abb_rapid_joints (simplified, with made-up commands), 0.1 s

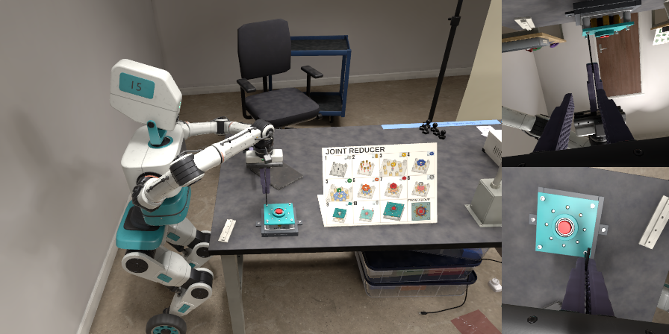R joints 139 29 -124 82 131 -91 133, 482 -194 137, 0 0 -100, -100 4 0, 3. L joints 66 41 -60 103 141 -38 118, 461 -54 162, 0 -100 -1, 100 0 0, 36. Torso joints 211. Base. Camera 451 -1253 990, -2 82 -57, 100 -2 -6
T_ROB_R: MoveAbsJ [138.6,28.9,-124.4,82.0,131.2,-90.9,132.9], v10, fine, tool0;
T_ROB_R: g_MoveTo 3.3;
T_ROB_L: MoveAbsJ [65.6,40.5,-59.8,102.8,141.4,-38.4,118.4], v10, fine, tool0;
T_ROB_L: g_MoveTo 36.2;
Set_torso [210.6];
Set_base [0.0,0.0,0.0];

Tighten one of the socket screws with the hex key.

T_ROB_R: MoveAbsJ [139.5,28.4,-124.8,81.1,132.1,-91.4,139.8], v40, fine, tool0;
T_ROB_R: g_MoveTo 0.3;
T_ROB_L: MoveAbsJ [65.6,40.6,-59.7,102.8,141.4,-38.3,118.4], v10, fine, tool0;
Set_base [-0.1,0.0,0.0];
